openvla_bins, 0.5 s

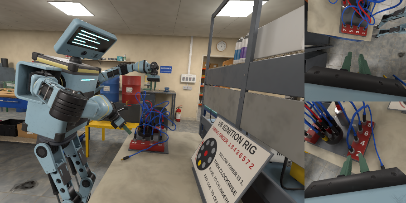R -145 183 911, 55 72 42, 47 16 -87, 21. L 5 -113 1335, -8 99 -10, -99 -7 14, 21. Base. Camera 455, 5 -99 -16

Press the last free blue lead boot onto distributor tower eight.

123 125 106 94 113 188 49 128 128 128 128 128 128 49 128 128 128
